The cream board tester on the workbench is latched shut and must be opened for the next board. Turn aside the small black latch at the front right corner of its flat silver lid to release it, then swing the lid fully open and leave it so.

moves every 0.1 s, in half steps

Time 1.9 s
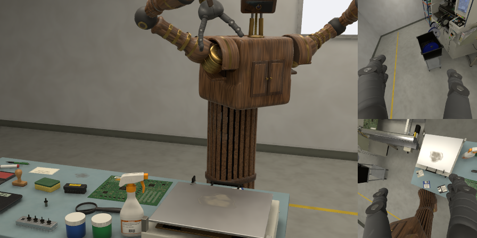C514 R538520611531591471405530493126t500425645i523574647m500574647r477574647e466501685 L780503714583550475454536419126t500576645i523426647m500426647r477426647e716513804

hold
Ri500503499r500503499
Ri500511495r500511495
Ri500517491r500517491
Ri500520489r500520489
hold
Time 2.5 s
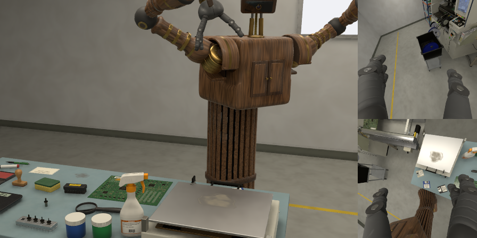C514 R538520611531591471405530493126t500425645i523592638m500574647r477592638e466501685 L780503714583550475454536419126t500576645i523426647m500426647r477426647e716513804

Ri500513491r500513491
Ri500507494r500507494
hold
Rt500501500i500504496m500499500r500504496
R499508496502504501500t500509500m500491500
R497520489503508503500t500512500m500488500
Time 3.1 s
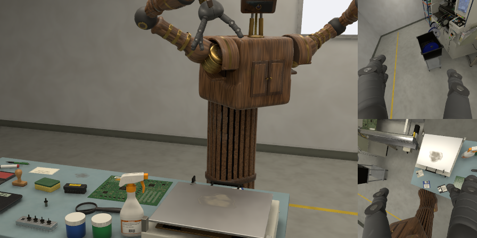C514 R538521610530591471405529495122t500429646i523599633m500569647r477599633e466501684 L780503714583550475454536419126t500576645i523426647m500426647r477426647e716513803

R495538476507514504500t500511500m500489500
R492558464509522505500t500509499m500490499
R489574457510530507500t500508499m500489499
R486582454510534509500t500507500m500489500
R486588456508534509500t500506500m500488500
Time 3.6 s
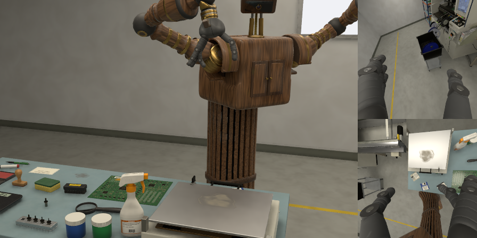C514 R535539600517595473405523521093t500442645i523599633m500552647r477599633e466508673 L780503714583550475454536419126t500576645i523426647m500426647r477426647e716513803

R488590461506534508500t500507500m500487500
R489590466506536508500t500508500m500488500
R490590468504538507500t500509500m500488500 L499498502
R491590472502536507500t500509500m500488500
R490590476500536506500t500509500m500488500
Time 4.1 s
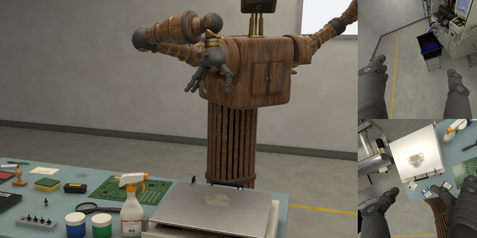C514 R532564591502597475416516553065t500451645i523599633m500534647r477599633e466522660 L780503714583550475454536419126t500576645i523426647m500426647r477426647e716513804

R492588479498538506500t500509500m500488500
R492588483496538505500t500509500m500495500
R493586490495536503500t500510500m500495500
R493586494493536502500t500511500m500496500e500600477
R493584496493536502500t500512500e503564488
